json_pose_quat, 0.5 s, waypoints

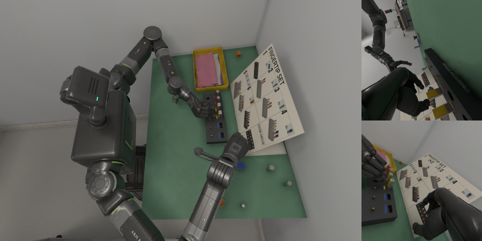R 536 -96 124, 19 29 -94, 63 70 34, 25, tips 15 19 124, 16 75 125, 6 44 74, -10 40 66, -21 39 59. L 479 88 89, 91 -10 -39, 10 99 0, 15, tips 15 -26 124, 15 -68 126, 6 -43 74, -10 -40 66, -21 -39 60. Base. Camera 394 -324 846, -9 46 -89, 99 -9 -14
{"right": {"position": [0.536, -0.096, 0.124], "rotation": [0.039, 0.348, 0.921, 0.171], "gripper": 0.025, "thumb": [0.015, 0.019, 0.124], "index": [0.016, 0.075, 0.125], "middle": [0.006, 0.044, 0.074], "ring": [-0.010, 0.040, 0.066], "little": [-0.021, 0.039, 0.059]}, "left": {"position": [0.479, 0.088, 0.089], "rotation": [0.550, 0.043, 0.833, -0.030], "gripper": 0.015, "thumb": [0.015, -0.026, 0.124], "index": [0.015, -0.068, 0.126], "middle": [0.006, -0.043, 0.074], "ring": [-0.010, -0.040, 0.066], "little": [-0.021, -0.039, 0.060]}, "base": [0.000, 0.000, 0.000]}

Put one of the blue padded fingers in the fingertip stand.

{"right": {"position": [0.546, -0.152, 0.098], "rotation": [-0.095, 0.227, 0.965, 0.089], "index": [0.015, 0.075, 0.125], "middle": [0.006, 0.043, 0.074], "ring": [-0.010, 0.040, 0.065], "little": [-0.021, 0.039, 0.060]}, "left": {"position": [0.479, 0.117, 0.124], "rotation": [0.399, -0.093, 0.907, -0.099], "index": [0.015, -0.067, 0.126], "ring": [-0.010, -0.040, 0.065]}}
